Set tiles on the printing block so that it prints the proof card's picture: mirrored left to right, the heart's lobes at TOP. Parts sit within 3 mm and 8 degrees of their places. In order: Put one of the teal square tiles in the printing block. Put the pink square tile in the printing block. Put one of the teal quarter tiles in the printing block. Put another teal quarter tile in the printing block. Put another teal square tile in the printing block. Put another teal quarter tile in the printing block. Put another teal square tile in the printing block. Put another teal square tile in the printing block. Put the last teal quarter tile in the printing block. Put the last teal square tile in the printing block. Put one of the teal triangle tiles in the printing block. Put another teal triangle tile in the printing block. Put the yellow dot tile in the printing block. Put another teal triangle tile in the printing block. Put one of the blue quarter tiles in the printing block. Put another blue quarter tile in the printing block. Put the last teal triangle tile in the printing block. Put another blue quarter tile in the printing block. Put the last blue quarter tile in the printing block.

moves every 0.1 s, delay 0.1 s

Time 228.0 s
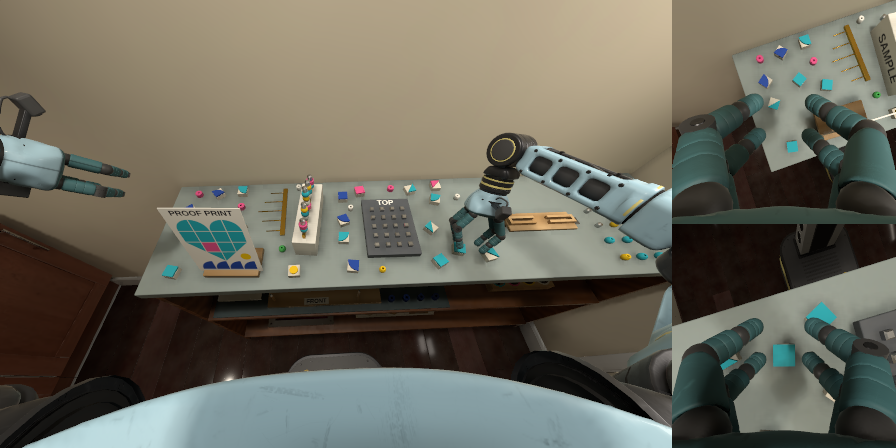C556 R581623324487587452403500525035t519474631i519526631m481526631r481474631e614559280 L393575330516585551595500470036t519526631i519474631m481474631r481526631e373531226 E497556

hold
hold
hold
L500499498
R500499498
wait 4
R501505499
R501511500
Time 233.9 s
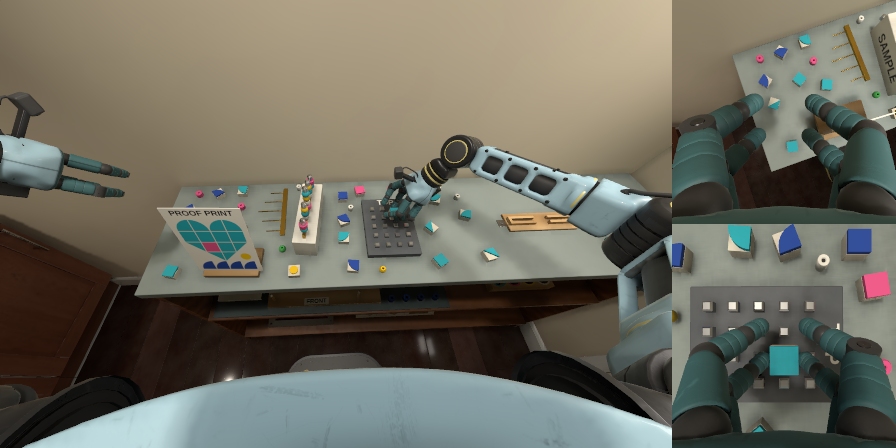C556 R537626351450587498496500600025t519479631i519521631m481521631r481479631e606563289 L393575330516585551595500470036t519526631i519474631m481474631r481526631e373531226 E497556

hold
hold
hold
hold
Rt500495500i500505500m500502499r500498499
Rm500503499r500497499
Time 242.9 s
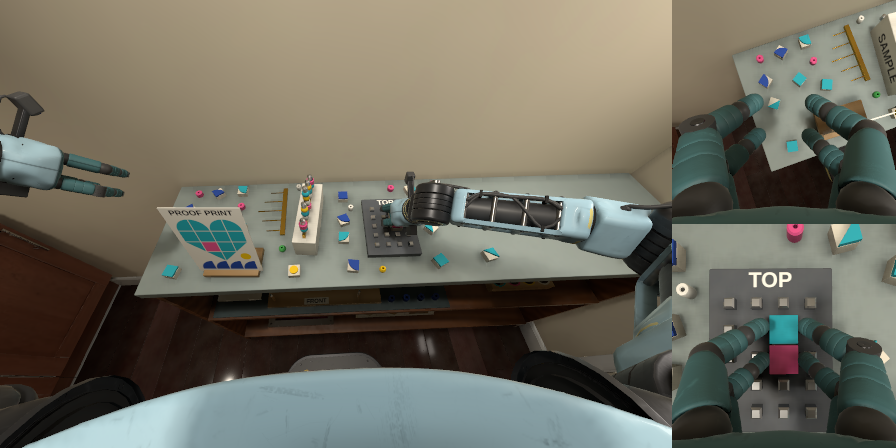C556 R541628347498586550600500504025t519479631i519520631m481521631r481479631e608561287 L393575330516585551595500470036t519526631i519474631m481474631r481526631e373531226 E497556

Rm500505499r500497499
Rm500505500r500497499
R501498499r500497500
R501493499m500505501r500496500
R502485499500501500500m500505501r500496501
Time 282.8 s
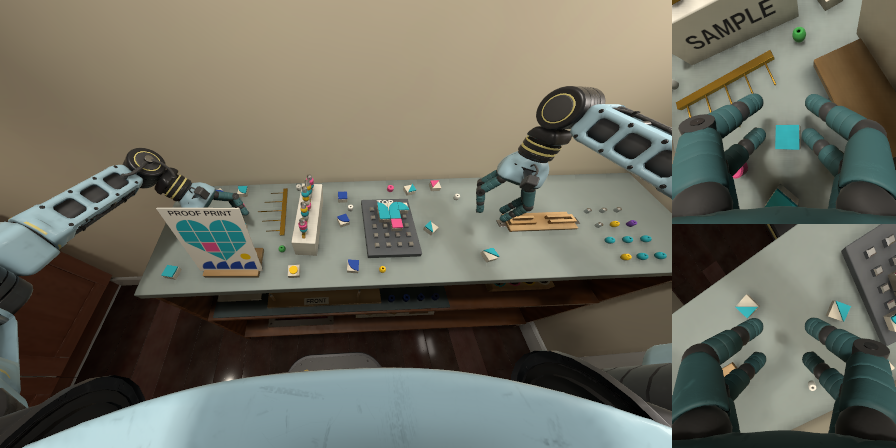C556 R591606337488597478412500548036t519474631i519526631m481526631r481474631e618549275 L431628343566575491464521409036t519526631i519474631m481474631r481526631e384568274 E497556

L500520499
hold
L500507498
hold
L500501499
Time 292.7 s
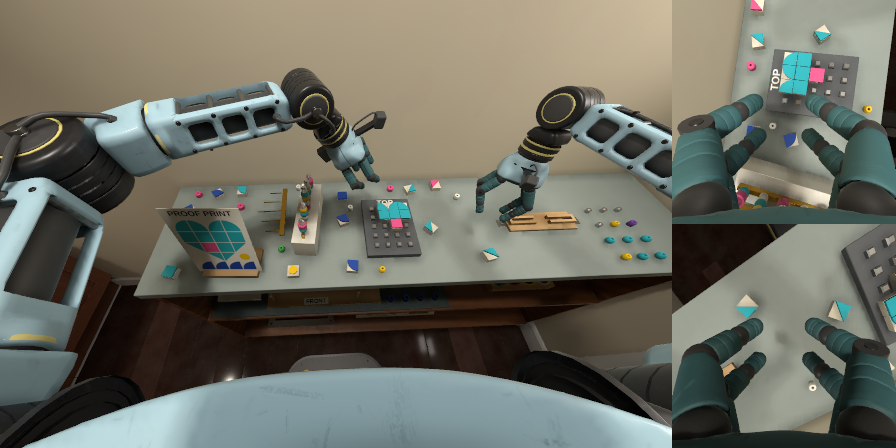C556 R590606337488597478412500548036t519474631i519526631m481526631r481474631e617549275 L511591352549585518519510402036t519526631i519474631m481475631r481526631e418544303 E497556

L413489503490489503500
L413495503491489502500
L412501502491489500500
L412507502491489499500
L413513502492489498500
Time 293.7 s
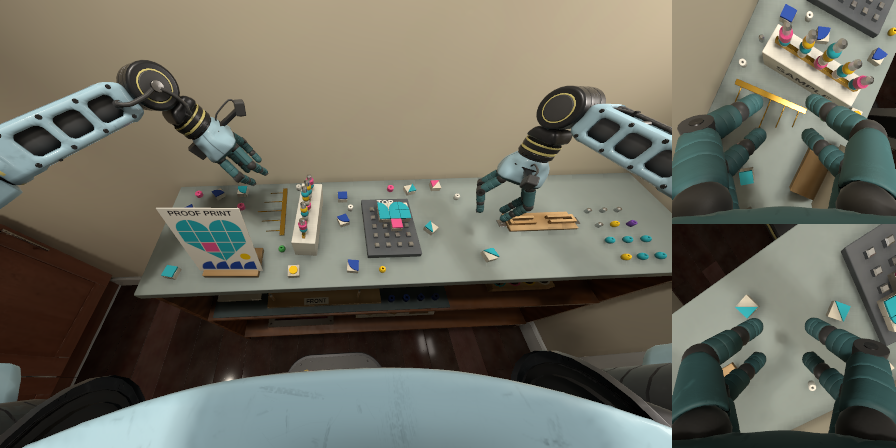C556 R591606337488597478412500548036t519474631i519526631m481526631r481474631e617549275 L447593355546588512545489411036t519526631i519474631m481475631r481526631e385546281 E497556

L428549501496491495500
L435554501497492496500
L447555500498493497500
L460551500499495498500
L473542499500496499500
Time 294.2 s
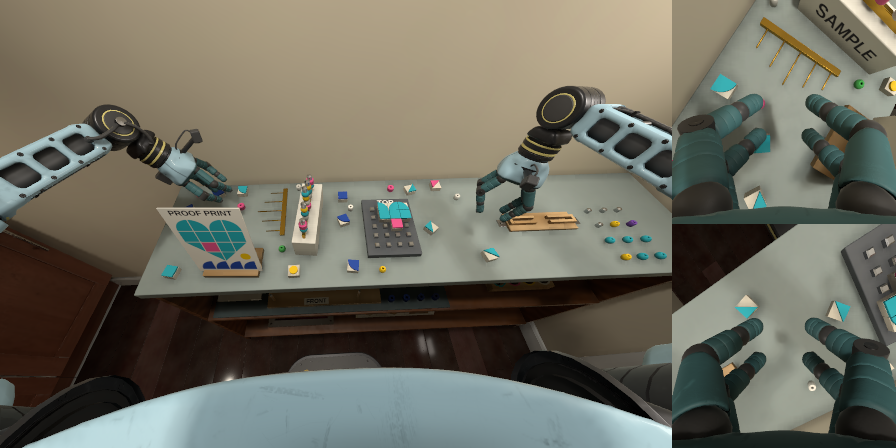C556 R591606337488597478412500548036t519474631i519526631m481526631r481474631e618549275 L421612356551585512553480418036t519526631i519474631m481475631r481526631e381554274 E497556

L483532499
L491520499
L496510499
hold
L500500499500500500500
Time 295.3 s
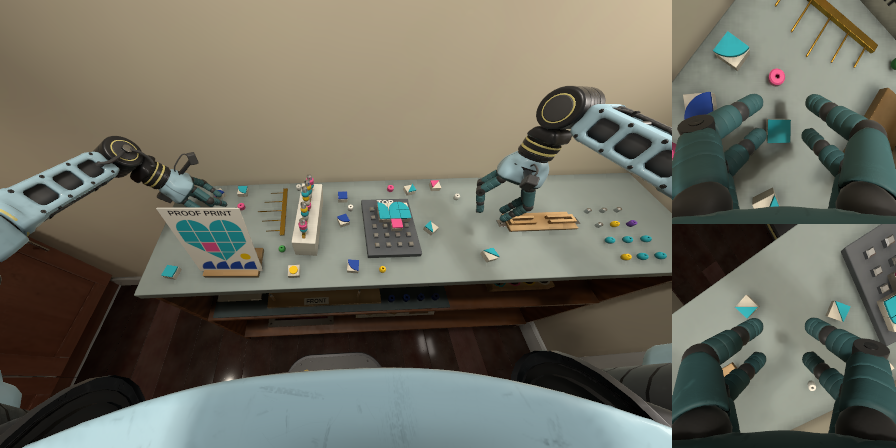C556 R591606337488597478412500548036t519474631i519526631m481526631r481474631e618549275 L414626356551585513555479419036t519526631i519474631m481475631r481526631e382559275 E497556

L500522499
L500519499e506505507
L500513498
hold
hold
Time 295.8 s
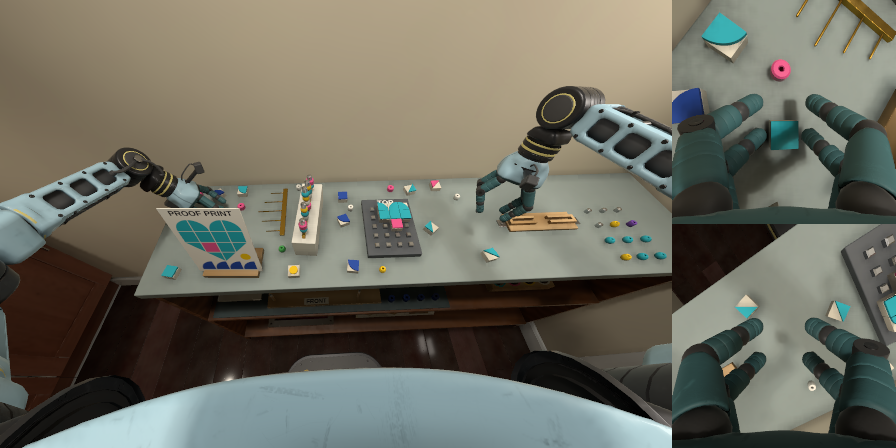C556 R591606337488597478412500548036t519474631i519526631m481526631r481474631e618549275 L414633356551585513554479418036t519526631i519474631m481475631r481526631e384561276 E497556

hold
L500500499
hold
Lt500495500i500504500m500504500r500496500
L501499499
L502499499t500495500i500504500r500496500
Lt500497499i500504499m500504499r500496499
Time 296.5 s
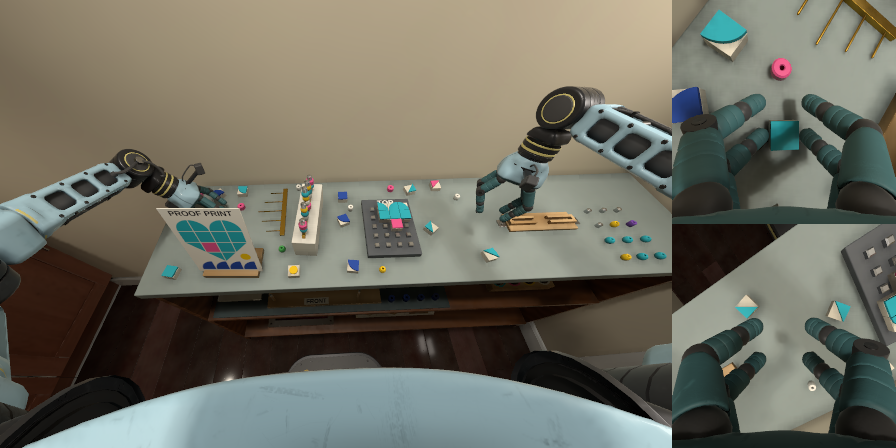C556 R591606337488597478412500548036t519474631i519526631m481526631r481474631e618549275 L414634356551585513554479419029t519522631i519477631m481478631r481523631e384561277 E497556

Lt500490497i500516495m500516495r500484495
Lt500483493i500526489m500526489r500474489
L500498499m500526489r500474489
L500492499t500508503i500489504m500499501r500501501
L500483499
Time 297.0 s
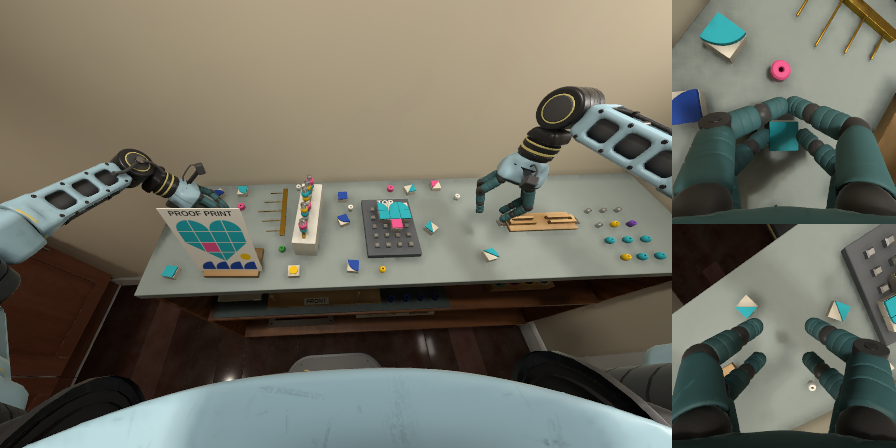C556 R591606337488597478412500548036t519474631i519526631m481526631r481474631e618549275 L414633356551585513554479418000t519508626i519496624m481480630r481520630e384561277 E497556

L503470498
L509457498500499500500r500500501
L522446496500497501500
L536438495499494502500r500499500
L549436494499491502500m500502500
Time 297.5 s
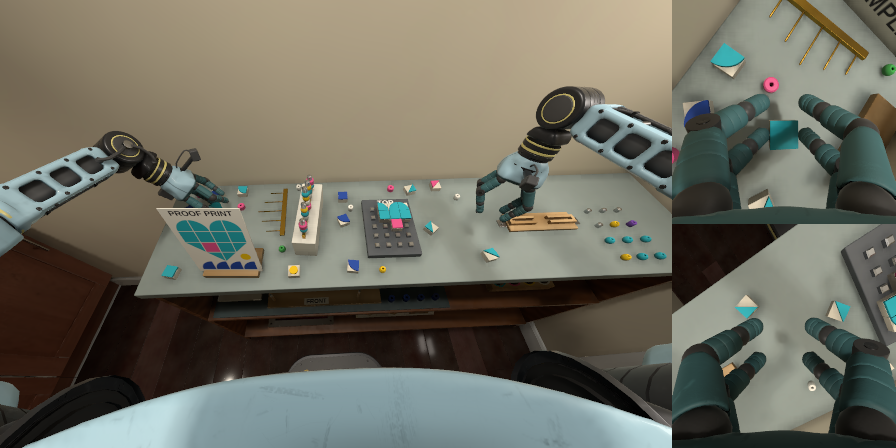C556 R591606337488597478412500548036t519474631i519526631m481526631r481474631e618549275 L418620356551585514556480419024t519520631i519479631m481478631r481522632e382557274 E497556

L558437493499488502500r500498499
L564441493499486502500
Re499501502 L568446492498484501500r500498499e507478511
L572451492498482501500e512477518
L575455492498480500500m500503499r500498499
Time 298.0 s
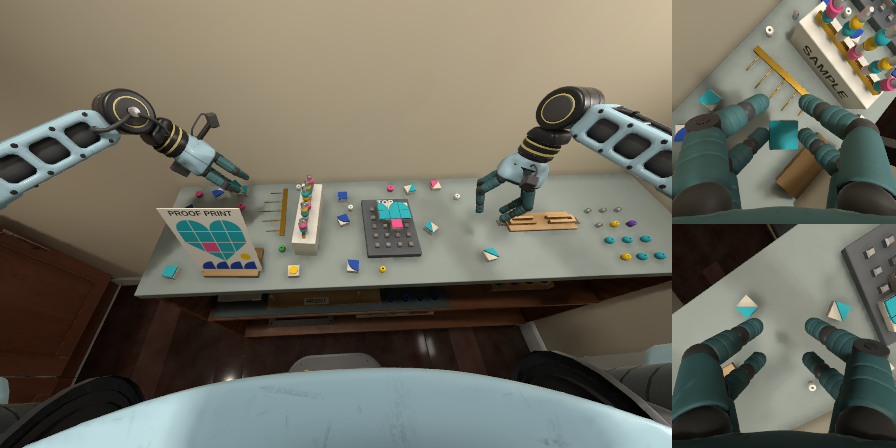C556 R591606337488597478412500548036t519474631i519526631m481526631r481474631e618549275 L440597354545587520569481430025t519520631i519479631m481478632r481522631e380549274 E497556

L578461491499479500500
L580467491499479499500
L582476491500478499500r500497500
L584485491500477498500m500503499e545478539
L585496490501477498500
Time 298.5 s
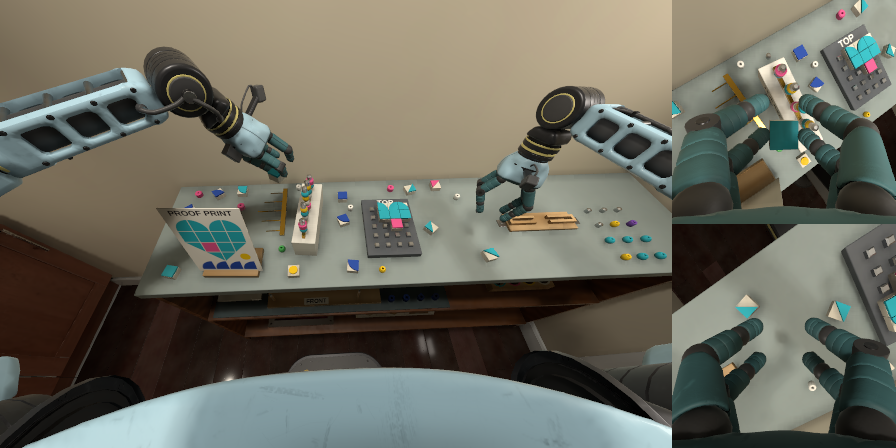C556 R591606337488597478412500548036t519474631i519526631m481526631r481474631e617549275 L470584352537588530586481452025t519520631i519479631m481479631r481522631e389540284 E497556

L585506490502477498500
L582519489502477498500
L579529490503478498500
L575540490503479498500r500496499
L571548491503480498500m500503499
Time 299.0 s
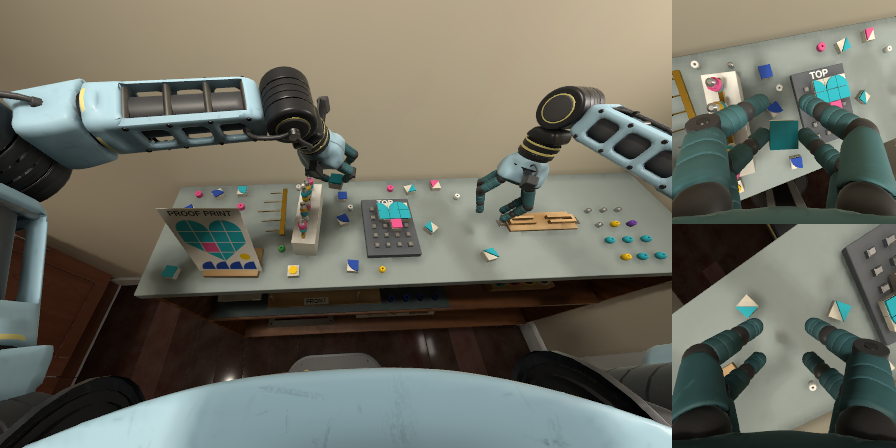C556 R590606337488597478412500548036t519474631i519526631m481526631r481474631e617549275 L501589349527587541596480479025t519520631i519479631m481479631r481522632e411535299 E497556

L566555492503482498500
L560560492503484498500
L549559493503488499500
L538553494502491499500m500504499r500496498
L526543495
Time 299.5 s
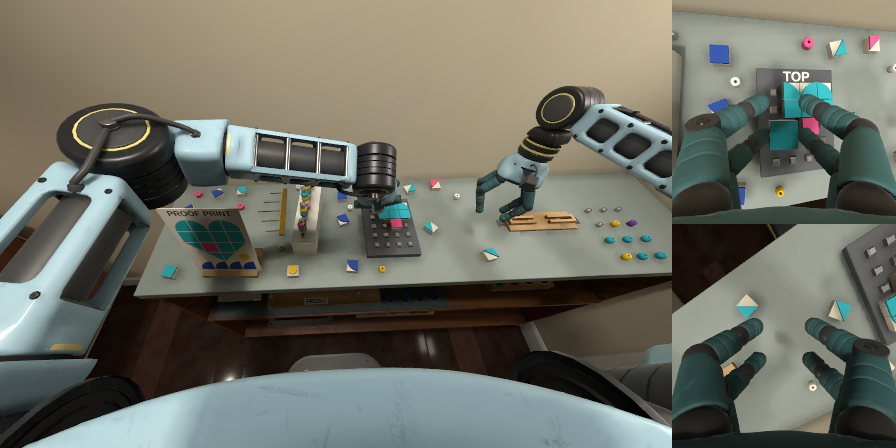C556 R590606337488597478412500548036t519474631i519526631m481526631r481474631e617549275 L525610347518585549598479499025t519520631i519479631m481479631r481521631e439543306 E497556

L517533497501497500500
L509521498r500496499
hold
hold
hold
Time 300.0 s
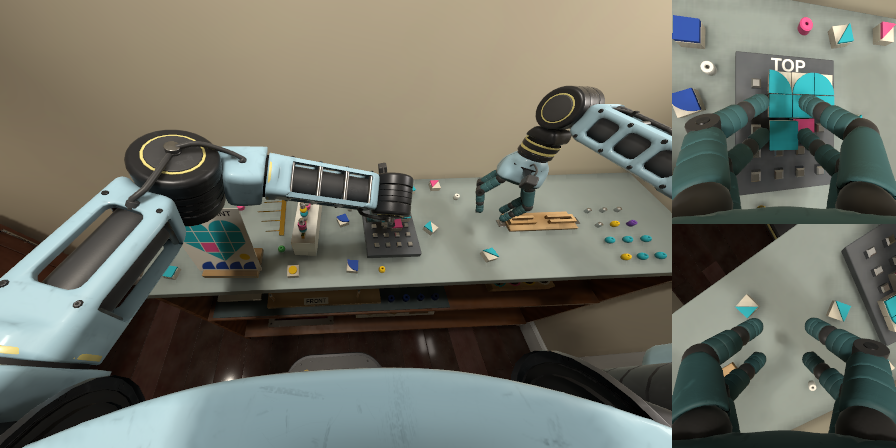C556 R590606337488597478412500548036t519474631i519526631m481526631r481474631e617549275 L531620346516585550598479503025t519520631i519479631m481479631r481521631e449551305 E497556

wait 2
L499504499500499500500
L499508498m500505499
L499511498
L499513498r500495500
L499512499
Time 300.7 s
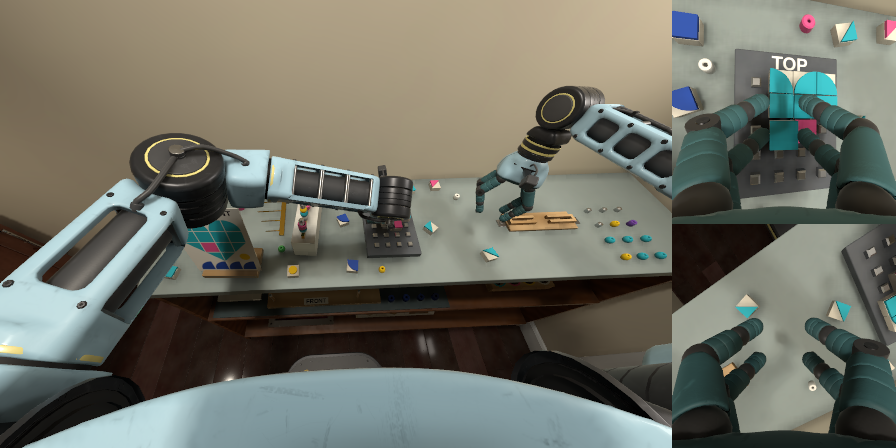C556 R590606337488597478412500548036t519474631i519526631m481526631r481474631e617549275 L531622346516585551598479503025t519520631i519479631m481479631r481521631e450552305 E497556

L500510500
hold
L500503500
hold
hold
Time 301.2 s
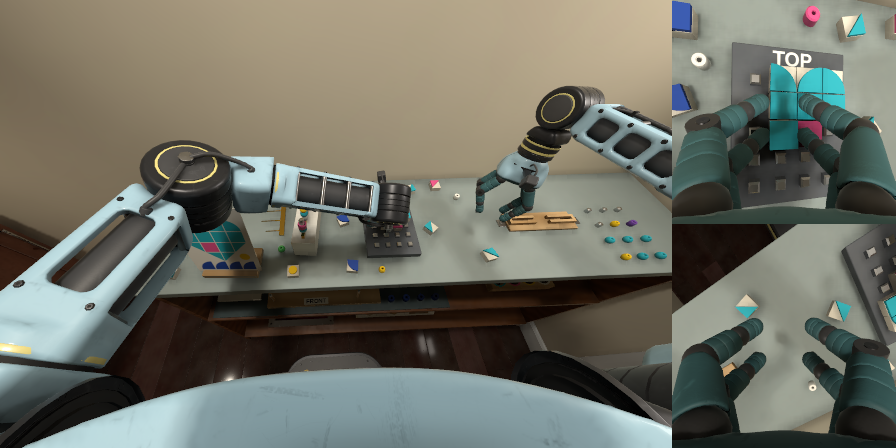C556 R590606337488597478412500548036t519474631i519526631m481526631r481474631e617549275 L531626346516585551598480504025t519520631i519479631m481479631r481521632e451554305 E497556

Lr500495498
hold
hold
hold
Lt500502500i500499500m500504499r500496498
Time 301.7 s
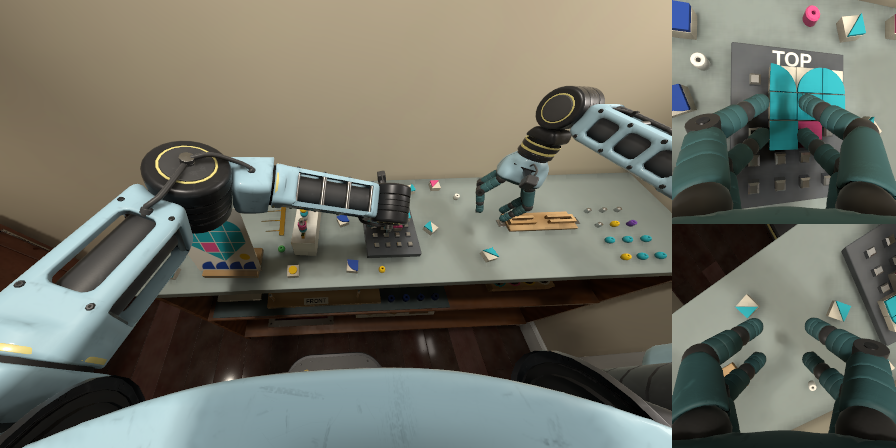C556 R590606337488597478412500548036t519474631i519526631m481526631r481474631e617549275 L531626346516585551598479503025t519520631i519479631m481479631r481521631e451554305 E497556

Lt500506500i500495500m500499499r500501499
L499499499r500502499
Lm500498499r500503499
Lt500501500m500498499r500503499
L499496499m500497500r500503500
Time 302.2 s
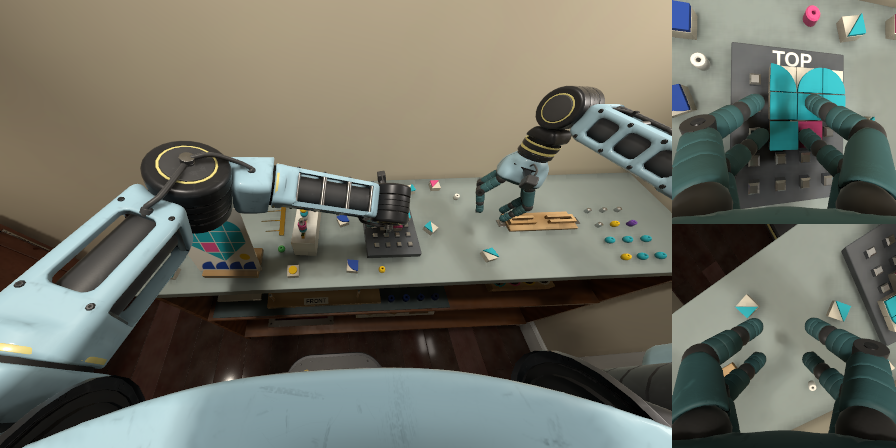C556 R590606337488597478412500548036t519474631i519526631m481526631r481474631e617549275 L531626346516585551598479503035t519526631i519475631m481477630r481523630e451554304 E497556

L499492499m500497501r500502501
L499485499
L499478499r500501501
L499476499
L499478499
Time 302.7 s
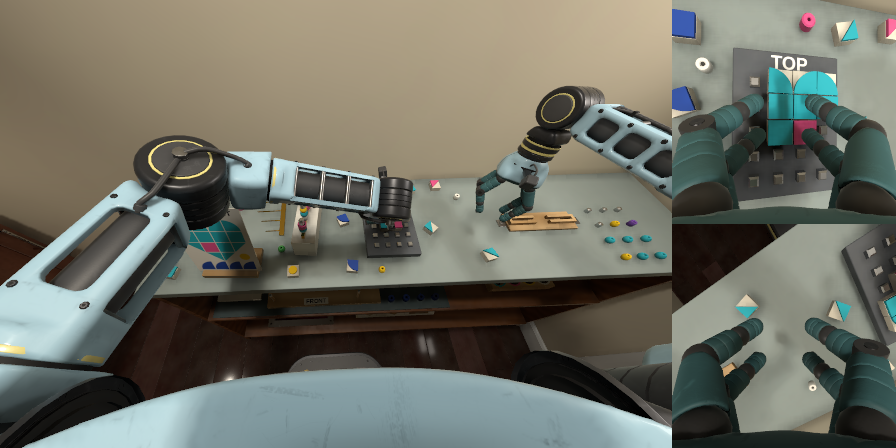C556 R590606337488597478412500548036t519474631i519526631m481526631r481474631e617549275 L531622346516585551598479503035t519526631i519474631m481474631r481526631e450552305 E497556

L499484498
hold
L499495499
hold
hold
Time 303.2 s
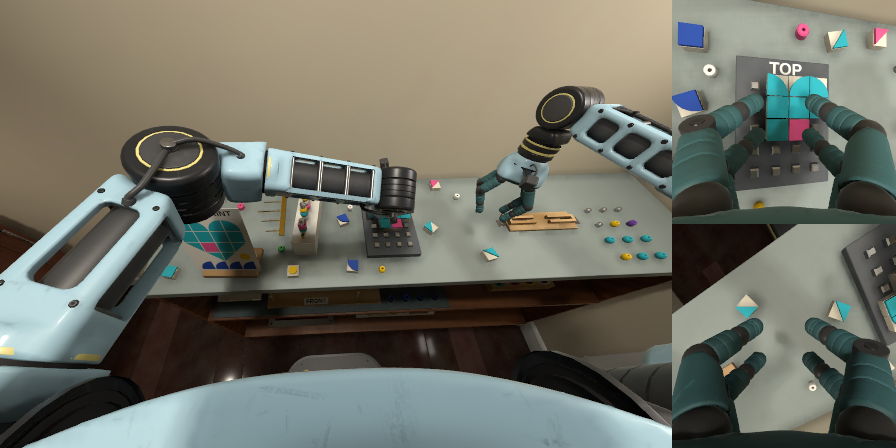C556 R590606337488597478412500548036t519474631i519526631m481526631r481474631e617549275 L531617346516585551598479503035t519526631i519474631m481474631r481526631e449550305 E497556

hold
B503496500
B509486500
B515475499
B517471499
B513478499
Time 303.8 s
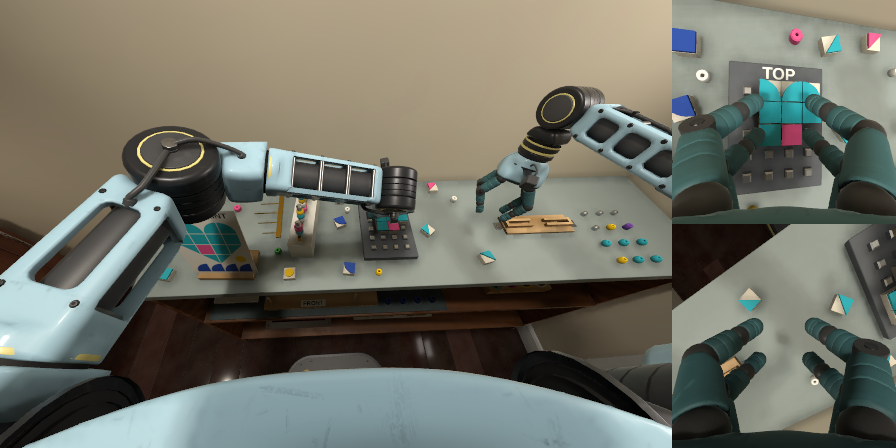C556 R591605338488597478412500548036t519474631i519526631m481526631r481474631e619549276 L532616347517585551598479503035t519526631i519474631m481474631r481526631e452550306 E497556

hold
hold
hold
hold
hold
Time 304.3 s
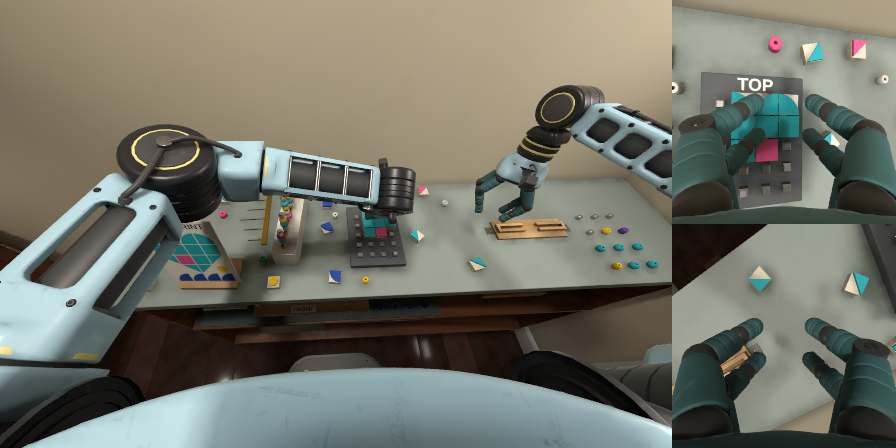C556 R590605337488597478412500548036t519474631i519526631m481526631r481474631e617549275 L531616346516585551598479503035t519526631i519474631m481474631r481526631e449549306 E497556

hold
R502501500500501500500
hold
hold
hold
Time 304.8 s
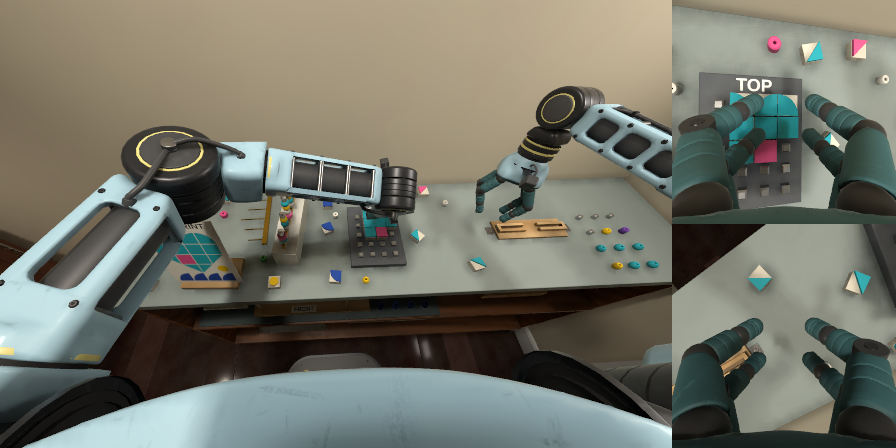C556 R590606337488597478413500549036t519474631i519526631m481526631r481474631e616549274 L531617346516585550598480503035t519526631i519474631m481474631r481526631e449549305 E497556

hold
hold
L497492499500498500500
L493484499499495500500
L485472501498490500500
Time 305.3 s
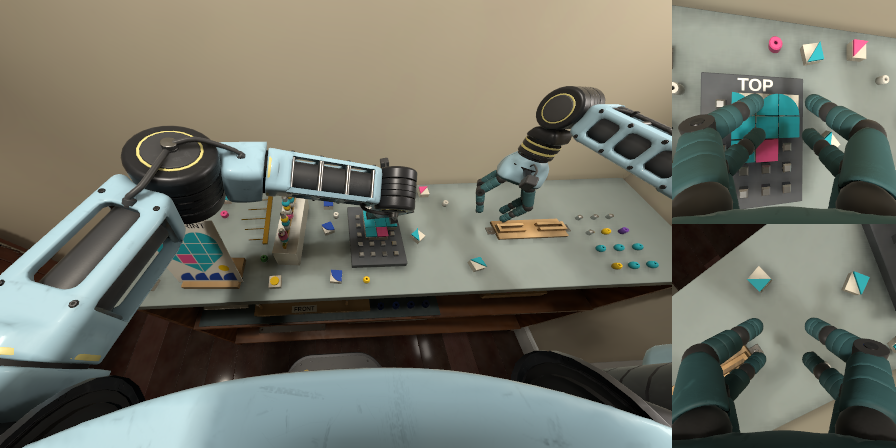C556 R590606337488597478413500549036t519474631i519526631m481526631r481474631e617549275 L531617346516585551598480504035t519526631i519474631m481474631r481526631e449549305 E497556

L477463503497484500500
L465456506495475500500
L454453509493466500500
L443455511492460500500
L437460512491456500500
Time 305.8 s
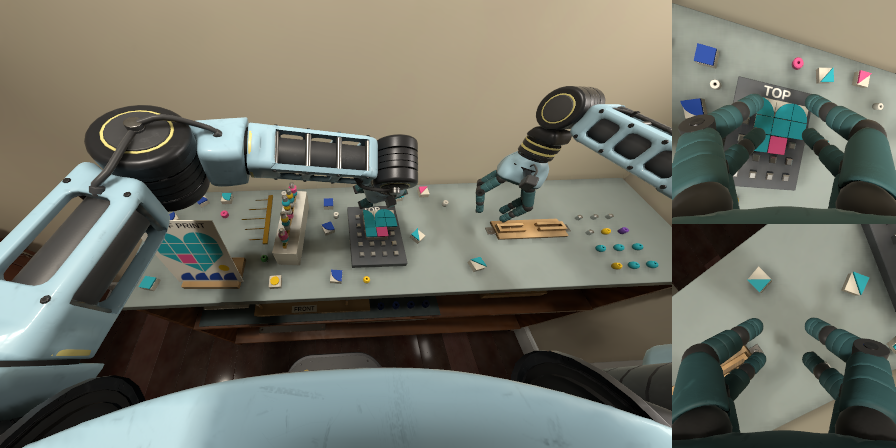C556 R590606337488597478413500549036t519474631i519526631m481526631r481474631e617549275 L522604348505587549594480527035t519526631i519474631m481474631r481526631e445543306 E497556

L433466512491454499500
L431471512491452498500
L429475512492451496500
L428480512492451496500
L428484511493451495500
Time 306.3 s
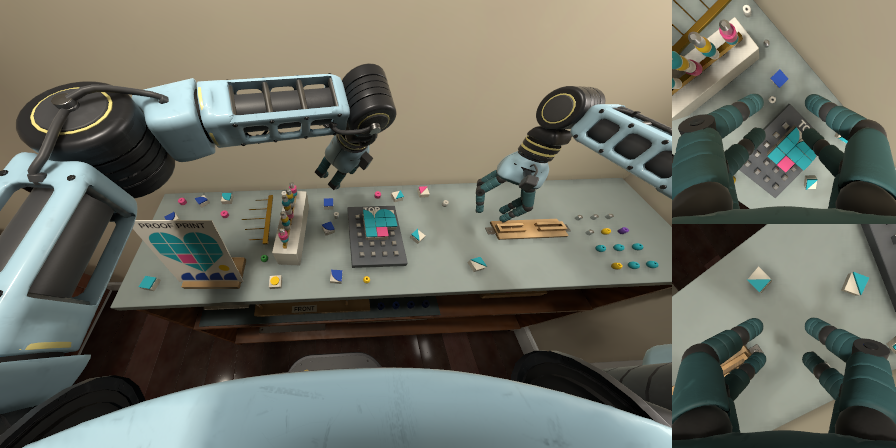C556 R590606337488597478413500549036t519474631i519526631m481526631r481474631e617549275 L497591353482592534562484577035t519526631i519474631m481474631r481526631e436537305 E497556

L427489511493450494500
L427494511494449493500
L427499511495449492500
L428504510496449491500
L428509510498449490500
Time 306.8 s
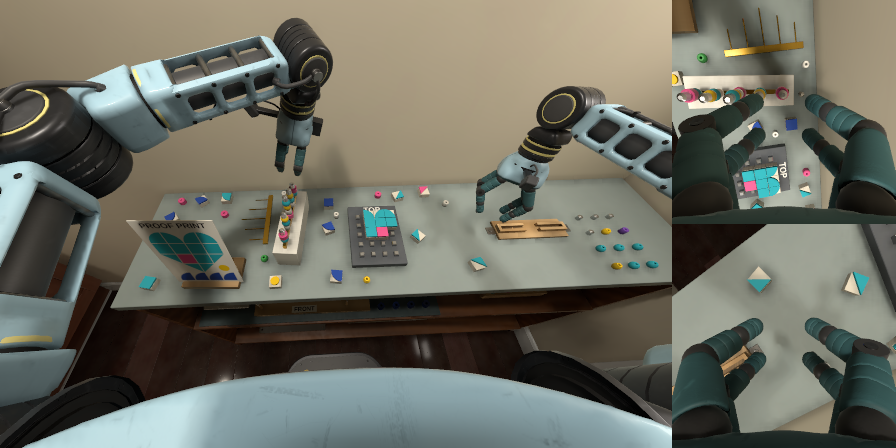C556 R590606337488597478413500549036t519474631i519526631m481526631r481474631e617549275 L470587357476596511501489599035t519526631i519474631m481474631r481526631e423538303 E497556

L429514509500450490500
L431519508501450490500
L432525508502450490500
L434530507504450490500
L436537508505451491500
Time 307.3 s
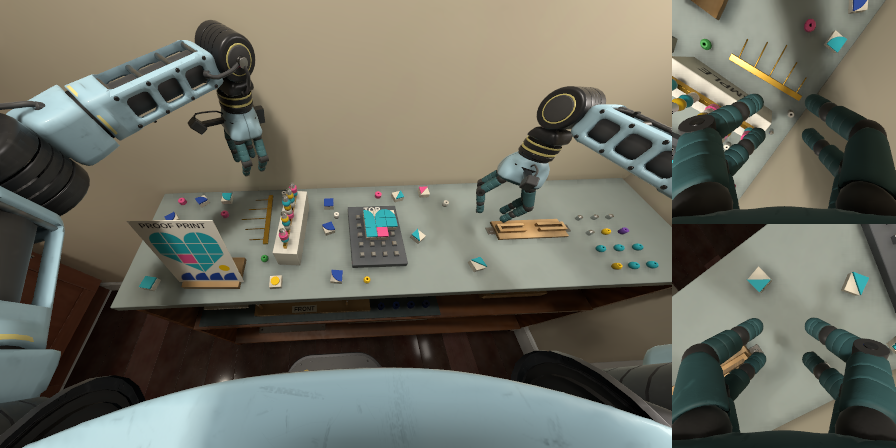C556 R591606337488597478413500549036t519474631i519526631m481526631r481474631e617549274 L444593361488599497438495578035t519526631i519474631m481474631r481526631e408543299 E497556

L438543507507452492500
L442550508507454493500
L447556508508457495500
L457556507506464497500
L468553505505472499500
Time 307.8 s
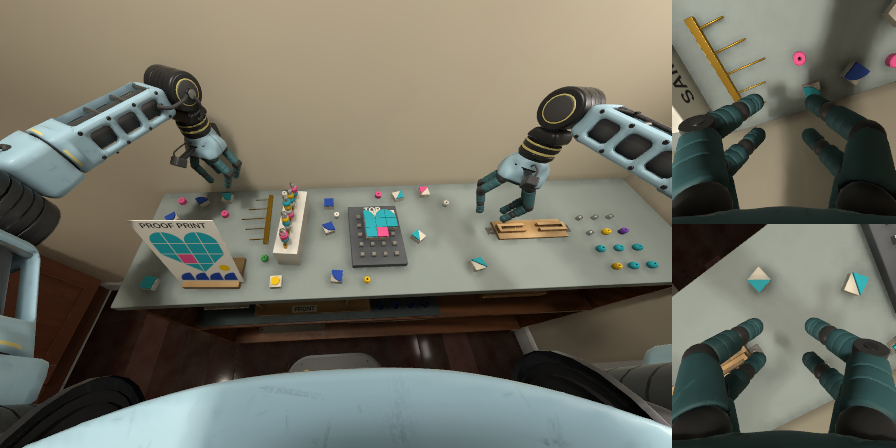C556 R591606337488597478413500549036t519474631i519526631m481526631r481474631e618549275 L422609365500600500403500526035t519526631i519474631m481474631r481526631e397551292 E497556

L480544504503481500500
L488534502502488501500
L494521501
hold
L499504499500499500500
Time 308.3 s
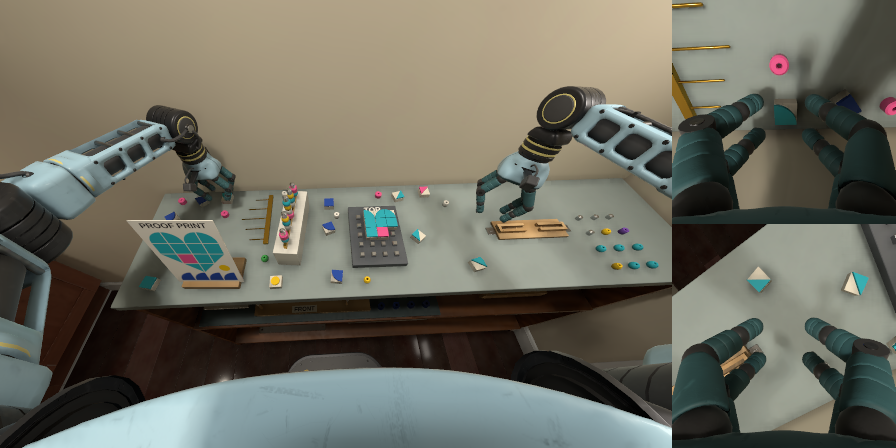C556 R591606337488597478413500549036t519474631i519526631m481526631r481474631e618549274 L413626367500600504400500498035t519526631i519474631m481474631r481526631e396558290 E497556

hold
hold
hold
L500504499500499500500
L500509499
L500517499500498500500
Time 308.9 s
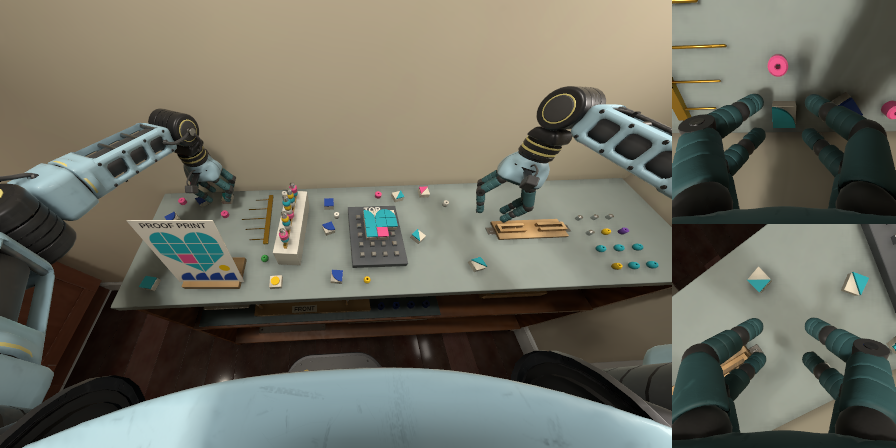C556 R591606337488597478413500549036t519474631i519526631m481526631r481474631e618549275 L413627367500600504400500498035t519526631i519474631m481474631r481526631e396558290 E497556

L500522499
L500523499
L500520499
L500513499
hold
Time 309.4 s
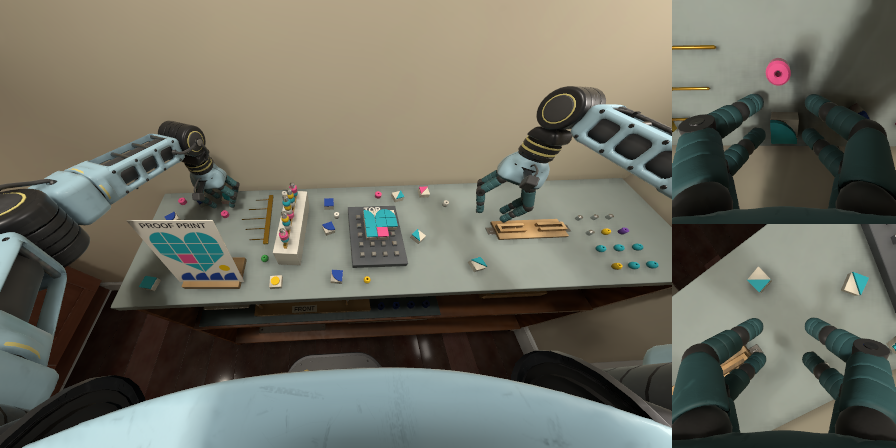C556 R591606337488597478413500549036t519474631i519526631m481526631r481474631e618549274 L413635367500600504400500496035t519526631i519474631m481474631r481526631e398561291 E497556

L499503498
hold
hold
hold
Lt500495500i500504500m500505500r500495500
L500499499
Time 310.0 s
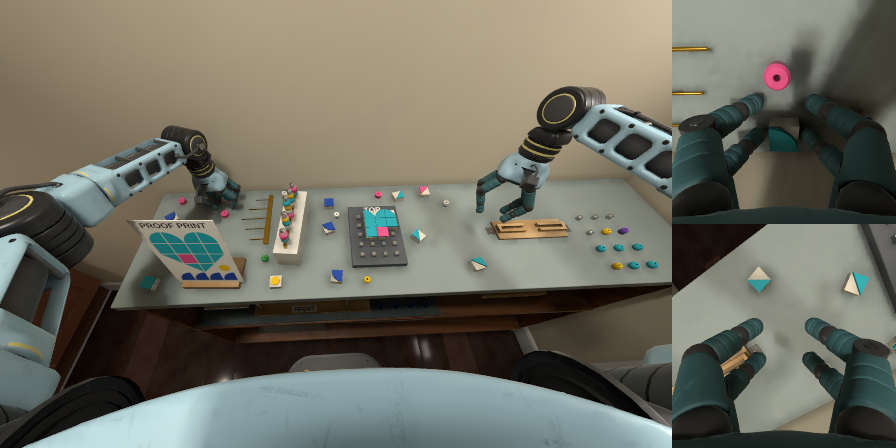C556 R591606337488597478413500549036t519474631i519526631m481526631r481474631e618549275 L413637367500600504400500496035t519526631i519474631m481474631r481526631e399562291 E497556

Li500504500
Lt500493498i500511497m500511497r500489497
L500498499t500486495i500522492m500523491r500478492
L500492499t500501500i500500501m500501500r500499500
L500483499t500505502
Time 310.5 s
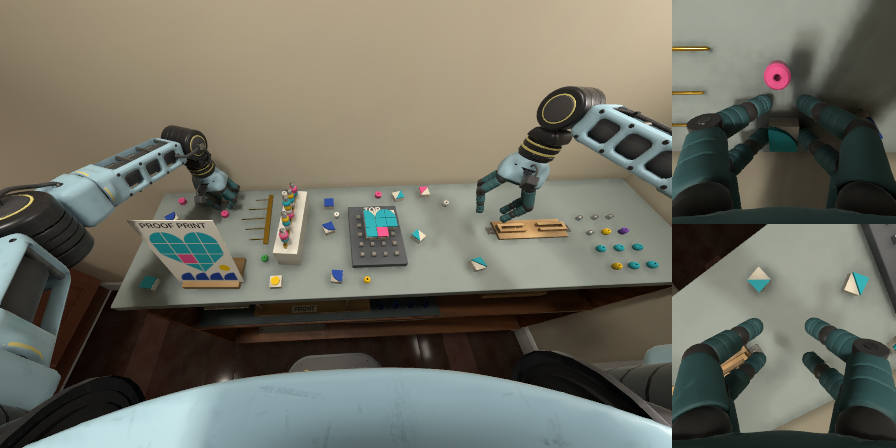C556 R591606337488597478413500549036t519474631i519526631m481526631r481474631e618549274 L413637367500600504400500496013t519516629i519486628m481480631r481520631e399562291 E497556

L503470498501501500500m500499501r500500501
L508458496501503500500e491480497
L520446494502509500500m500501500r500499500
L533438491503516500500
L545435490503521500500i500499500m500502499
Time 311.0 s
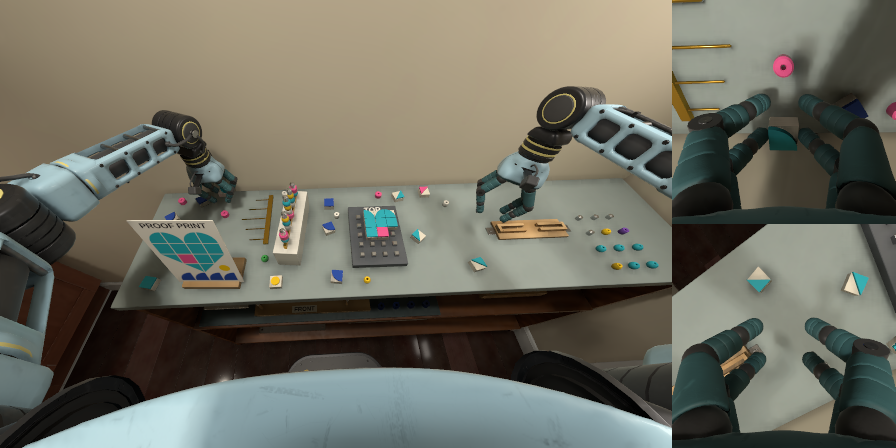C556 R591606337488597478413500549036t519474631i519526631m481526631r481474631e618549274 L415625367500600505400500499024t519520631i519480631m481478632r481522632e396557290 E497556

L552435490504525500500
L558437490503527500500m500502499r500498499
L562441490503529500500
L566445489503530500500
L568451489503531500500m500502499
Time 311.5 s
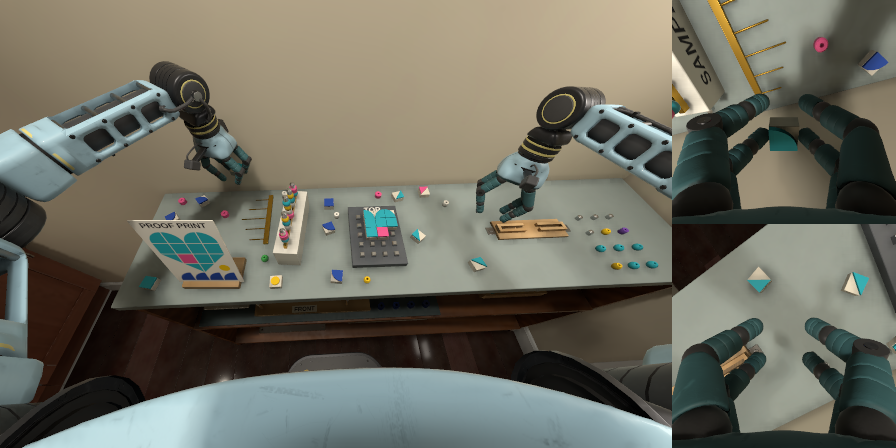C556 R591606337488597478413500549036t519474631i519526631m481526631r481474631e618549275 L434601364502599510404499529025t519520631i519479631m481478631r481522631e396548291 E497556

L572459487503532500500r500498499
L576468486502532500500m500503500
L579481485501533500500m500503500
L580494484501533500500r500497500
L578510483500534500500
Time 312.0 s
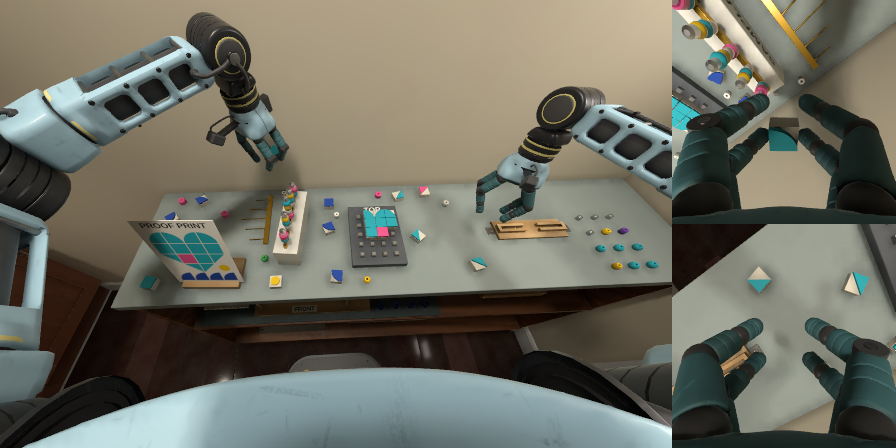C556 R591606337488597478413500549036t519474631i519526631m481526631r481474631e617549275 L462586359506599512425497566025t519520631i519479631m481479631r481522631e406542298 E497556

L574524483499534501500
L568539485498533501500
L562551486498532502500m500503499r500497499
L555561488497531502500
L549565490498529502500
